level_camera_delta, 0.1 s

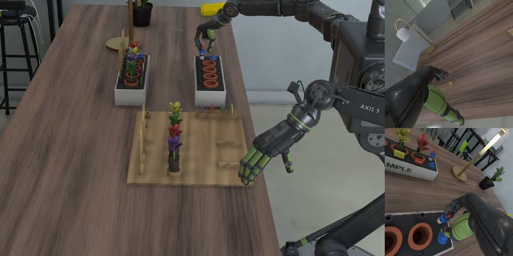R 76 887 2268, -3 100 2, -83 -4 56, 25, tips 15 26 125, 24 67 125, 6 66 125, -10 40 66, -22 39 60. L 194 750 1141, -1 100 0, 96 1 28, 96, tips 15 12 123, 21 -106 124, 4 -106 125, -13 -107 122, -28 -104 102. Base. Camera 1008, 1 49 87, 100 -3 0

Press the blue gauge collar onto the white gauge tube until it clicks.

R498504502499500499502t500499500i501502501m500504502r500500500l500500500 L498499503500500500500 B500500500
